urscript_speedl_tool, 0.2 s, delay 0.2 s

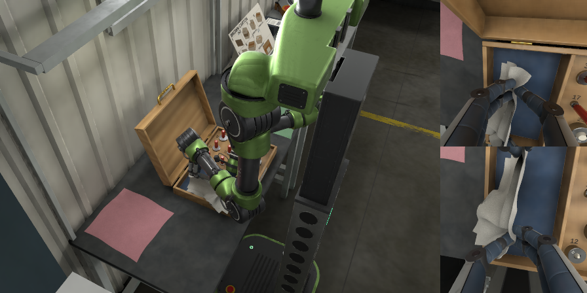R 27 1262 984, -21 98 -4, 28 10 96, 0, tips 0 -7 146, 12 4 148, -12 3 148. L -99 1263 1046, -6 99 -12, 44 14 89, 0, tips 0 9 146, 12 -5 148, -12 -6 147. Base. Camera 1357, 0 73 69, 100 0 0

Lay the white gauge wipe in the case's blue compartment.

speedl(in_tool([-0.004, 0.015, 0.017, 0.00, 0.00, 0.00]), a=5) # right
rq_move(255) # right
set_thumb([0.000, 0.000, 0.000]) # right
set_index([0.000, 0.000, 0.000]) # right
set_middle([0.000, 0.000, 0.000]) # right
speedl(in_tool([-0.001, 0.016, 0.017, 0.00, 0.00, 0.00]), a=5) # left
rq_move(255) # left
set_thumb([0.000, 0.000, 0.000]) # left
set_index([0.000, 0.000, 0.000]) # left
set_middle([0.000, 0.000, 0.000]) # left
set_base([0.000, 0.000, 0.00])
